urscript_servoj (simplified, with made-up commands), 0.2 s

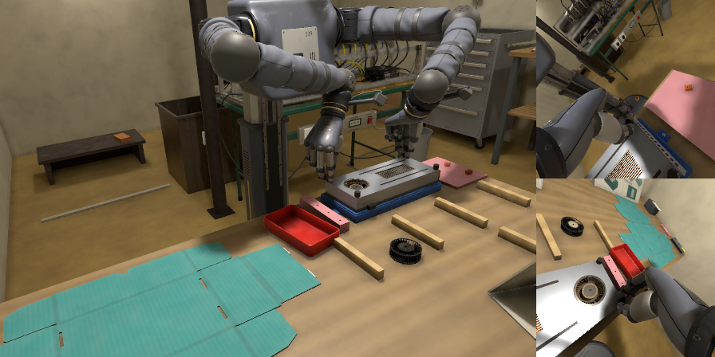R joints 91 24 -111 123 67 -108 161, 409 -133 74, -1 0 -100, 50 -87 0, 4, tips 15 35 124, 24 56 126, 6 53 124, -10 40 63, -21 39 57. L joints 92 23 -111 92 117 -97 -137, 418 122 74, 1 0 -100, 93 -38 1, 4, tips 15 -35 124, 24 -55 125, 6 -54 125, -10 -40 62, -21 -39 56. Torso joints 720. Base. Camera 1061 -686 468, -78 46 -43, 53 85 -4
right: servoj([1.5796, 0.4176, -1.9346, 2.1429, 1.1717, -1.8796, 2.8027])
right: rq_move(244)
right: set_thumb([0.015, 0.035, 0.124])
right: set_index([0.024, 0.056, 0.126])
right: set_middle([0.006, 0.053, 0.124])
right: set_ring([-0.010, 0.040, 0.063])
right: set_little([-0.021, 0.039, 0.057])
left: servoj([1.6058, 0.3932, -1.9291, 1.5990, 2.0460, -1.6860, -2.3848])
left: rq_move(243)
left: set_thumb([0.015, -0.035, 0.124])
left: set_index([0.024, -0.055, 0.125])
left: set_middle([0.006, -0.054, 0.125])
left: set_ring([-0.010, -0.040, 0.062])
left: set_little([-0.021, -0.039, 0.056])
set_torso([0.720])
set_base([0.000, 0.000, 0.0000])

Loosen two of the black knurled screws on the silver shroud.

right: servoj([1.6694, 0.4841, -2.0562, 2.2805, 0.9631, -1.7033, 2.5290])
right: rq_move(255)
right: set_thumb([0.016, 0.043, 0.121])
right: set_index([0.023, 0.049, 0.124])
right: set_middle([0.006, 0.049, 0.123])
right: set_ring([-0.010, 0.040, 0.060])
right: set_little([-0.020, 0.040, 0.054])
left: servoj([1.5830, 0.4868, -1.8992, 1.5956, 2.1397, -1.5662, -2.1229])
left: rq_move(255)
left: set_thumb([0.016, -0.042, 0.122])
left: set_index([0.023, -0.051, 0.123])
left: set_middle([0.006, -0.050, 0.124])
left: set_ring([-0.010, -0.040, 0.059])
left: set_little([-0.021, -0.039, 0.054])
set_base([0.000, 0.000, 0.0001])
